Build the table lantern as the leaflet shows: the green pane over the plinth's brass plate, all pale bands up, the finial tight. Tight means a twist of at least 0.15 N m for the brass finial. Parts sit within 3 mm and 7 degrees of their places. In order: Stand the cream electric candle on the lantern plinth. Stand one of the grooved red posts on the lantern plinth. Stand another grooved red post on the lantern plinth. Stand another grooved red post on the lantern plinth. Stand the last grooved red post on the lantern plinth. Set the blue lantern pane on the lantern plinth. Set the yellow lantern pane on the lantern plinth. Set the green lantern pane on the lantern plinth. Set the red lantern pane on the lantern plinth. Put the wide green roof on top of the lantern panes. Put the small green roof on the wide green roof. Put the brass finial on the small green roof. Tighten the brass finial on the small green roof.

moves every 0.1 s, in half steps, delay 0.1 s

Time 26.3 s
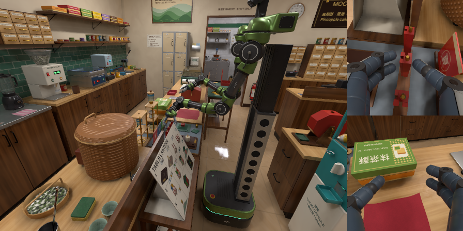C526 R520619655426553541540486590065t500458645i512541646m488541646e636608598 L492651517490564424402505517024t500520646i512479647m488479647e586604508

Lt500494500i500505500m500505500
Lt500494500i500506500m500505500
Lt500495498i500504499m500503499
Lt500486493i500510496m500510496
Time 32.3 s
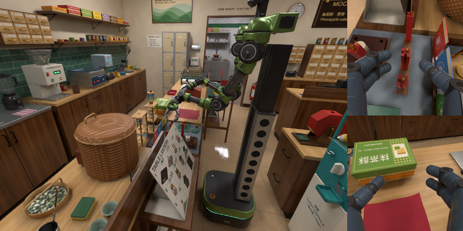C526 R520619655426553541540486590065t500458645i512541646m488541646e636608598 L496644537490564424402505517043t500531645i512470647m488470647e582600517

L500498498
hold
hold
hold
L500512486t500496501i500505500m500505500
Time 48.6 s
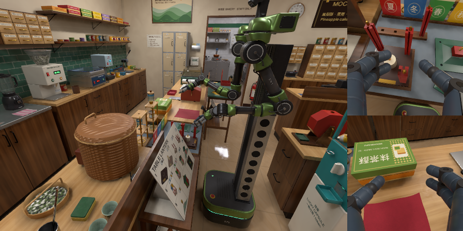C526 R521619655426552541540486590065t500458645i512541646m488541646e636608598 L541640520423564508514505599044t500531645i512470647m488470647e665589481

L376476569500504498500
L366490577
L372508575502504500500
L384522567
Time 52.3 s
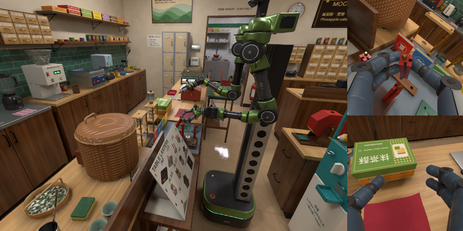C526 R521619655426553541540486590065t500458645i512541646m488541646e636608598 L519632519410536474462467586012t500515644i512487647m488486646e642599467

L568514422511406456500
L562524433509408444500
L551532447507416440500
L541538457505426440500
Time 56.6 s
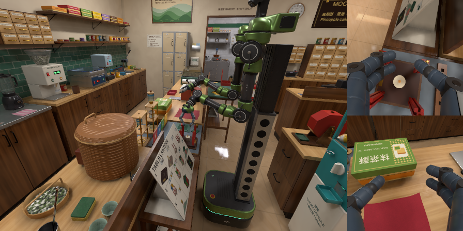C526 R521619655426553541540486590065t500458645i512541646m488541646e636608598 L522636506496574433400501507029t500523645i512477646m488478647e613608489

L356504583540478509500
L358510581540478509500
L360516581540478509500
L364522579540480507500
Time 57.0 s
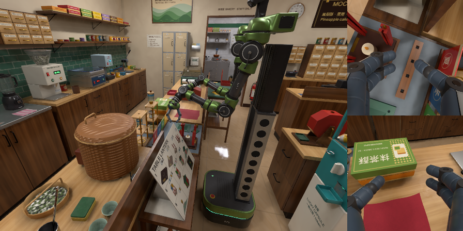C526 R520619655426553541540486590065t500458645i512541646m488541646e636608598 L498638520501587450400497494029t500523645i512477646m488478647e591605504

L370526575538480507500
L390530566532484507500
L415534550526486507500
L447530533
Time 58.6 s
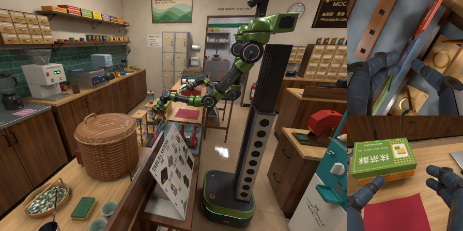C526 R520619655426553541540486590065t500458645i512541646m488541646e636608598 L471653536502596473402496479016t500518645i512484646m488485647e565594515

L502522498t500496500i500504500m500505500
Lt500496500i500504500m500505500
Li500504501m500505500
Lt500502500i500504500m500500499
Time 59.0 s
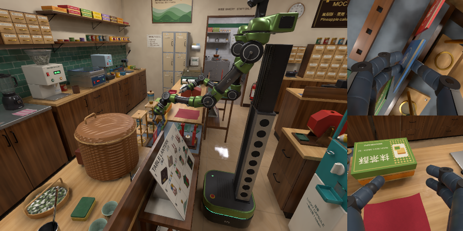C526 R520619655426553541540486590065t500458645i512541646m488541646e636608598 L471657536502596473402496479008t500514645i512488646m488490647e564593515

Lt500502500i500505500m500500499
Li500506500
Li500501500m500501500
Lt500491497i500506497m500508498
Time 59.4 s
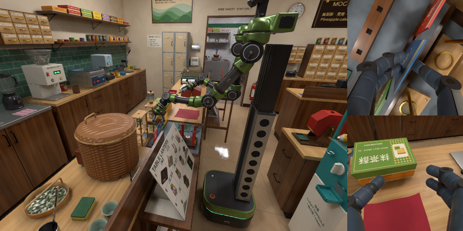C526 R520619655426553541540486590065t500458645i512541646m488541646e636608598 L471657536502596473402496479007t500516645i512494647m488490647e564593515

Lt500482492i500512494m500515494
L504494498t500477488i500516491m500519491
L502474498t500480490i500511494m500520490
L502446500500500504500m500521489
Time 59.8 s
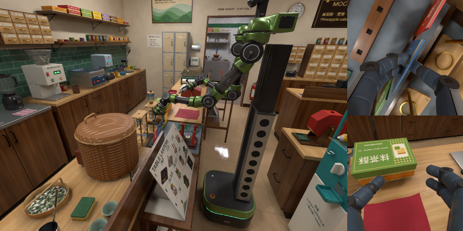C526 R520619655426553541540486590065t500458645i512541646m488541646e636608598 L472657536502596473402496479000t500511643i512500643m488491647e564593515

L502412502496506520500
L508386506491516542500i500511494m500520490
L518368500483530562500i500514493m500515493
L528354495474540575500
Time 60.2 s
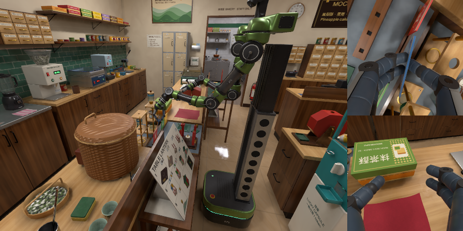C526 R520619655426553541540486590065t500458645i512541646m488541646e637608598 L471643537488595471403483485000t500510643i512498644m488495645e569596514

L536346483468546579500
L539344475466548579500
L537344467468546579500i500515492
L531348459472544577500
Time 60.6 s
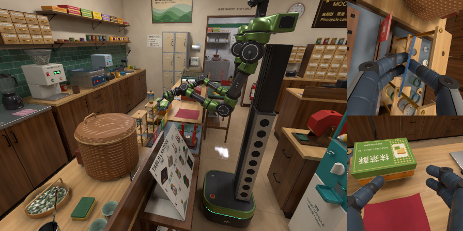C526 R521619655426553541540486590065t500458645i512541646m488541646e637608598 L475618534442574466419443514000t500510643i512498644m488494645e590605505

L519350450482544578500
L505356444494546574500
L491382448505544560500
L481418458509542540500
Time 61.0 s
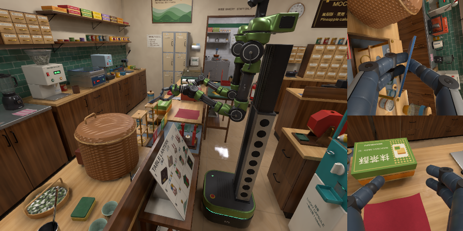C526 R520619655426553541540486590065t500458645i512541646m488541646e636608598 L477592527410539480456417535000t500510643i512498644m488494645e607608494

L481456470507534522500
L483472474506528512500
L489478478506524508500
L495482478502528502500t500482491i500516491
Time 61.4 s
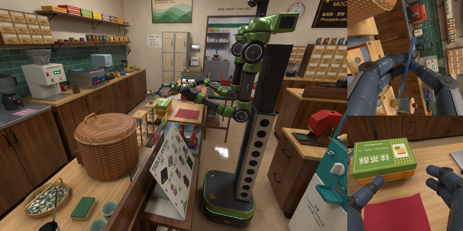C526 R520619655426553541540486590065t500458645i512541646m488541646e636608598 L473584522404527499475411538000t500510643i512498644m488494645e611608491

L501494478494536492500
L505508476486546482500
L523532477471552469500
L547556475453556459500
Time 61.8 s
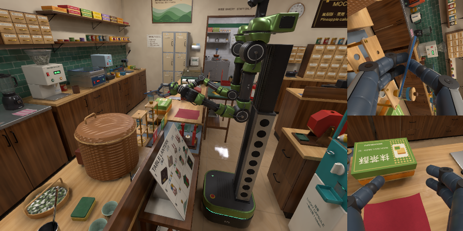C526 R520619655426553541540486590065t500458645i512541646m488541646e636608598 L473583519407531519480413546000t500510643i512498644m488494645e611608492

L575578472437552451500
L599594464427546446500
L615594457425540448500
L623590451425538450500
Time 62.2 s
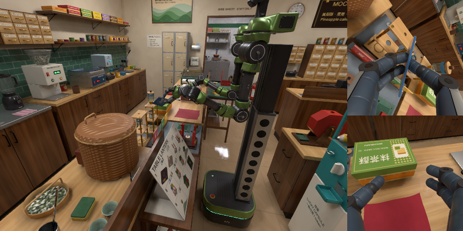C526 R520619655426553541540486590065t500458645i512541646m488541646e636608598 L485597515426562527478440577000t500510643i512498644m488494645e609608492

L629580449429536454500
L631572447431536454500
L629564449439536459500
L623556451447534459500
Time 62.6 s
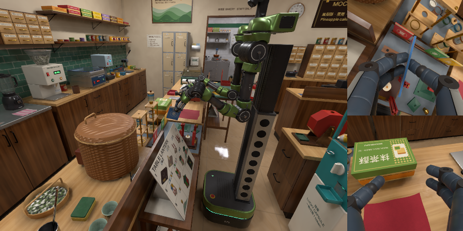C526 R520619655426553541540486590065t500458645i512541646m488541646e636608598 L506611506449585509486481597000t500510643i512498644m488494645e612608492

L605546460461530465500t500483492i500517490
L585538472473524469500
L556526483484516480500
hold
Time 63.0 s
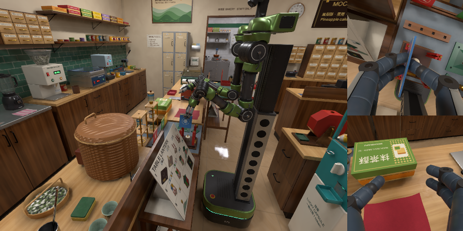C526 R520619655426553541540486590065t500458645i512541646m488541646e636608598 L523619499467594496500504600000t500511644i512498644m488495645e616608493

hold
hold
hold
hold
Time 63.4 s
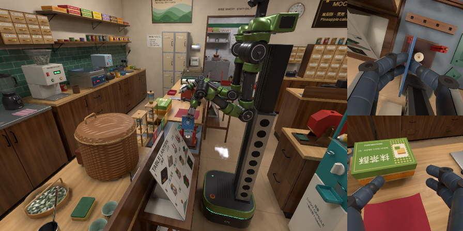C526 R520619655426553541540486590065t500458645i512541646m488541646e636608598 L525620498470595495503506600000t500511644i512498644m488495645e617608493

hold
hold
L504498502
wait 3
L500506496502504500500
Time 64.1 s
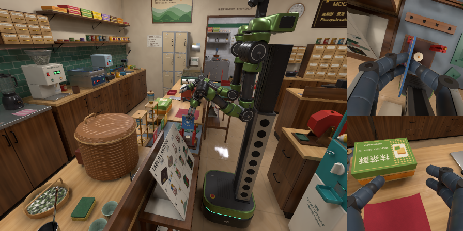C526 R520619655426553541540486590065t500458645i512541646m488541646e636608598 L525620498469595495503506600000t500511644i512498644m488495645e617608493

L500512492504508498500
L498518492
L500520494
L502522498i500518489m500514493
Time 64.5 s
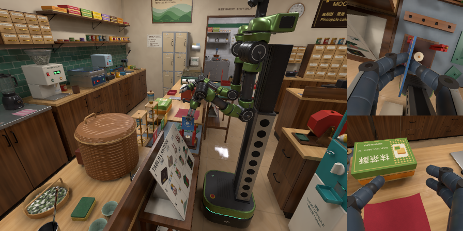C526 R520619655426553541540486590065t500458645i512541646m488541646e636608598 L525622498470595497506505600000t500511644i512498644m488495645e616608493

L502522498
L502522500
L502520500
L504514500
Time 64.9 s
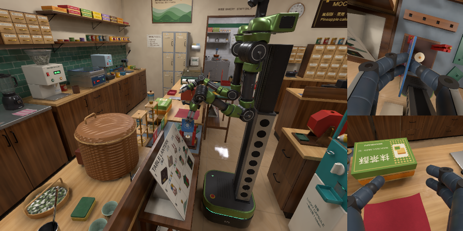C526 R520619655426553541540486590065t500458645i512541646m488541646e636608598 L525626498470595498506505600000t500511644i512498644m488494645e618608493

hold
hold
hold
L502512498502498502500
L502530498
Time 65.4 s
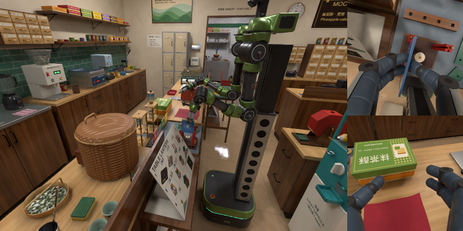C526 R520619655426553541540486590065t500458645i512541646m488541646e636608598 L525627498470595497506505600000t500511644i512498644m488494645e619608494

L502558498
L502578498
L504594500
L504598500
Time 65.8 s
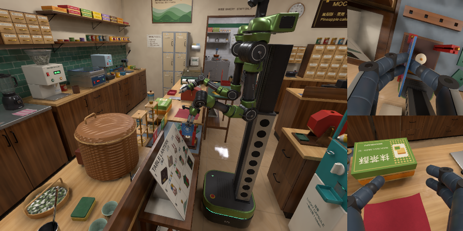C526 R520619655426553541540486590065t500458645i512541646m488541646e636608598 L525635497470595498505504600000t500511644i512498644m488494645e622607494

L504582500
L502558498
L502534498
L502522500
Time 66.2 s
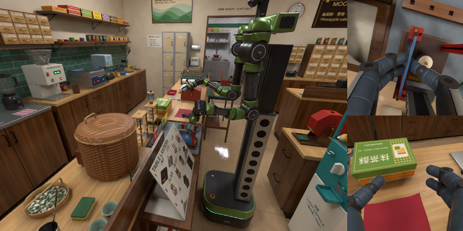C526 R520619655426553541540486590065t500458645i512541646m488541646e636608598 L525649497470595498505504600000t500511644i512498644m488494645e626607495

hold
hold
hold
Lt500487495i500514492m500511495
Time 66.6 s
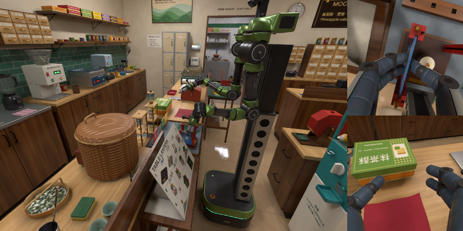C526 R520619655426553541540486590065t500458645i512541646m488541646e636608598 L525652498469595498505504600000t500511644i512498644m488494645e626606495

L502502498t500496499i500505498m500504499
Lt500501500i500499500m500499500
Lt500502500i500498500m500498500
Lt500503500i500497500m500497500
Lt500504500i500496500m500496500
Lt500511500i500484501m500487500
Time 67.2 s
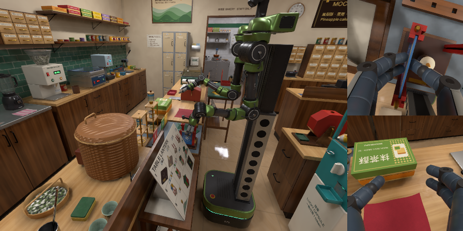C526 R520619655426553541540486590065t500458645i512541646m488541646e636608598 L525652497470595498505504600003t500514644i512496644m488492646e626607495

Lt500509501i500484502m500487501
Lt500505501
hold
L502494500i500497501m500498500
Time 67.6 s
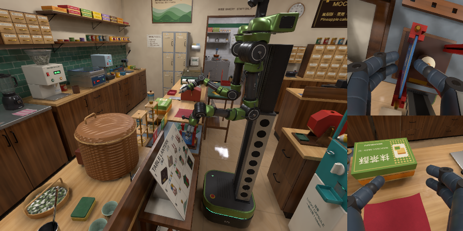C526 R520619655426553541540486590065t500458645i512541646m488541646e636608598 L525652497470595498505504600026t500523645i512481646m488480646e626607495

L502474500
L498450502502498500500t500501500m500499500
L484436520506484492500
L463434543512470488500
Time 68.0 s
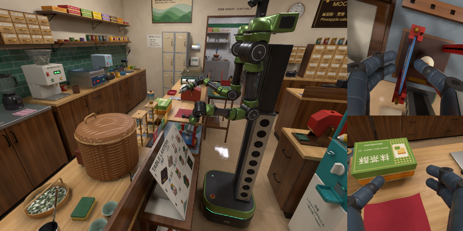C526 R520619655426553541540486590065t500458645i512541646m488541646e636608598 L525649498470595498505504600028t500523645i512478647m488478646e626607495

L432444572524460495500
L410458590536456511500
L396480602549454531500
L394500606557450545500
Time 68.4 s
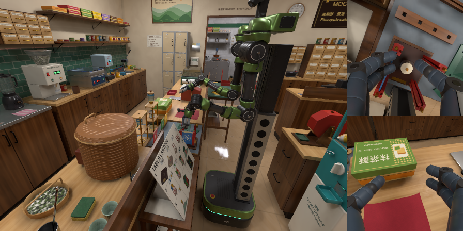C526 R520619655426553541540486590065t500458645i512541646m488541646e636608598 L516640507472596503486493599029t500524645i512478647m488478646e618608493

L412526604561446547500
L436546603561442543500
L460558607559438531500
L477562610556436521500
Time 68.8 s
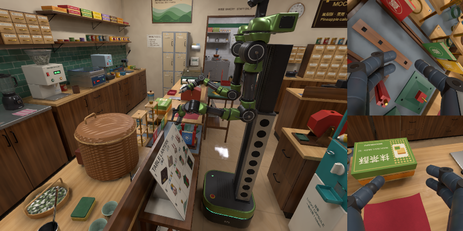C526 R520619655426553541540486590065t500458645i512541646m488541646e636608598 L499641526448583521465457583029t500524645i512478647m488478646e620607491

L486552604550440511500
L486532596544446509500
L484514590538448505500
L480496588530446501500
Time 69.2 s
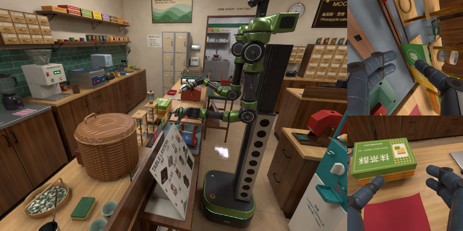C526 R520619655426553541540486590065t500458645i512541646m488541646e636608598 L494650543433571523447433552029t500524645i512478647m488478646e619607488

L476486585524442495500
L472482581518438484500
L472484583509430466500
L478486586497428444500
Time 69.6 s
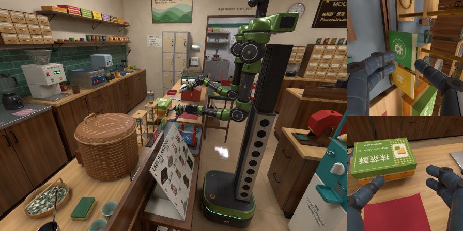C526 R520619655426553541540486590065t500458645i512541646m488541646e636608598 L490648557428569512434428521029t500524645i512478647m488478646e608608494

L486490590486438422500
L492490592480452410500
L486486592484466406500
L478482586492474414500
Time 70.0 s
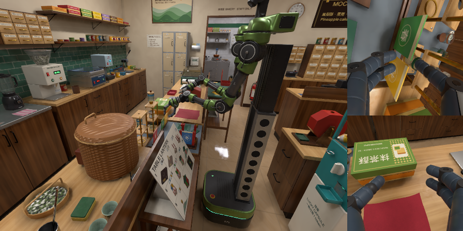C526 R520619655426553541541486590065t500458645i512541646m488541646e636608598 L487648571457589486410456494029t500524645i512478647m488478646e586602517

L472484565499478436500
L477488543503480458500
L486494522505486478500
hold
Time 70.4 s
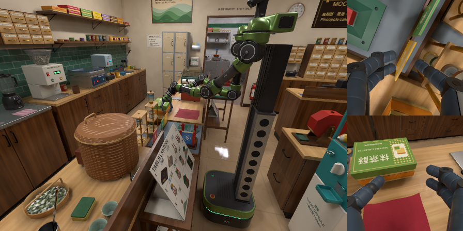C526 R520619656426553541540486590065t500458645i512541646m488541646e637608598 L483646584499598480402495482029t500524645i512478647m488478646e563582537

hold
hold
hold
hold
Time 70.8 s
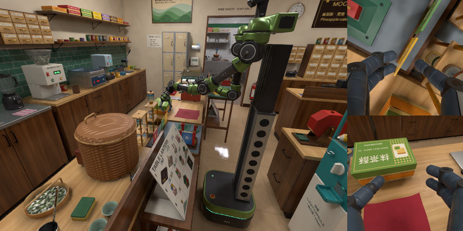C526 R521619655426553541540486590065t500458645i512541646m488541646e637608598 L483646585503598481402499479029t500524645i512478647m488478646e560578540

hold
L502498496
L502498494
hold
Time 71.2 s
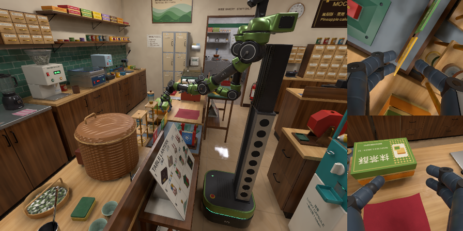C526 R520619655426553541540486590065t500458645i512541646m488541646e636608598 L483646585503598481402499479029t500524645i512478647m488478646e560578540

hold
hold
L500516496t500499500i500502500m500501500
L500532496500502500500t500496500i500505500m500505500
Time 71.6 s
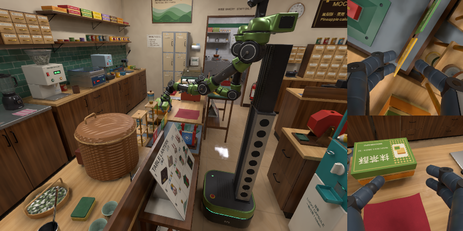C526 R520619655426553541540486590065t500458645i512541646m488541646e637608598 L483646585503598481402499479029t500524645i512478647m488478646e560579539

L502544496
L502544496t500496500i500505500m500505500
L502540496t500496500i500505500m500505500
L502534498t500496500i500505500m500505500
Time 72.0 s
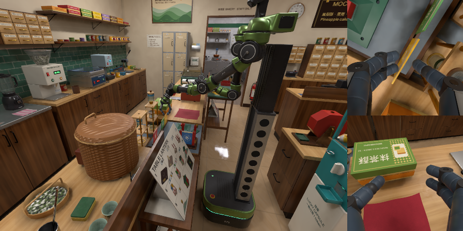C526 R520619655426553541540486590065t500458645i512541646m488541646e637608598 L482653585503598481402499480019t500520645i512483647m488483647e559577540

L502520498t500496500i500505500m500505500
Lt500496500i500505500m500505500
Lt500496500i500505500m500505500
Lt500496500i500505500m500505500
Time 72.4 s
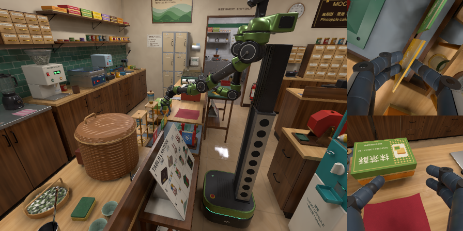C526 R520619655426553541540486590065t500458645i512541646m488541646e637608598 L482656585503598481402499480009t500515645i512489647m488489647e558575542

Lt500501500i500505500m500501500
Lt500496498i500503498m500504498
Lt500487494i500509495m500511495
L502494496t500479489i500514492m500517492
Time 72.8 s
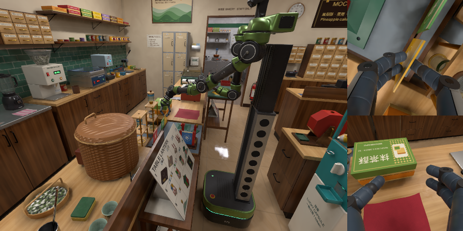C526 R520619655426553541540486590065t500458645i512541646m488541646e637608598 L482656585503598481402499480004t500513645i512495646m488490647e558575542

L502472496t500479489i500513493m500519491
L502448496502500502500i500510495m500520490
L504434496512500512500m500521490
L506430492523500523500m500519491
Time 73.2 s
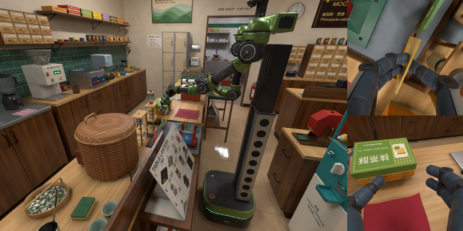C526 R520619655426553541540486590065t500458645i512541646m488541646e637608598 L482652585503598482402499480000t500510643i512497644m488493645e559577540

L515418478531500531500i500514493m500514493
L521396464533502535500
L529378445529504533500
L538374423521506526500
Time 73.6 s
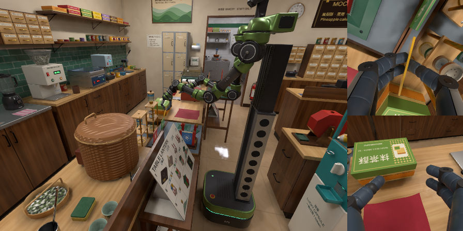C526 R520619655426553541540486590065t500458645i512541646m488541646e637608598 L484638582486599498403486479000t500510643i512497644m488494645e570591529

L548380401514508518500
L555394383504510510500
L561412371496510504500
L565428363488512498500
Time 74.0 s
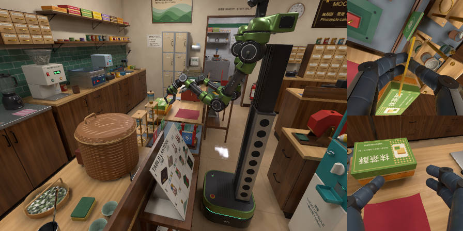C526 R520619655426553541540486590065t500458645i512541646m488541646e636608598 L491619567476597507404477482000t500510643i512497644m488494645e582601516

L567446356484514494500
L569460352480516492500t500482491i500515492
L571476350476518489500
L571492350472518485500
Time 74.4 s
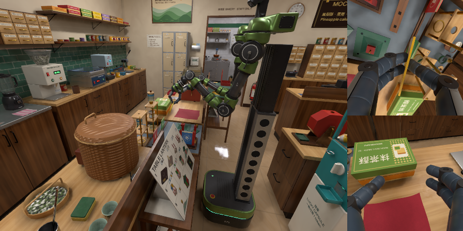C526 R520619655426553541540486590065t500458645i512541646m488541646e636608598 L502610543478598501403478492000t500510643i512497644m488494645e590605505

L567512356471516477500
L561534367469512465500
L548550393471508459500
L532558427477504459500
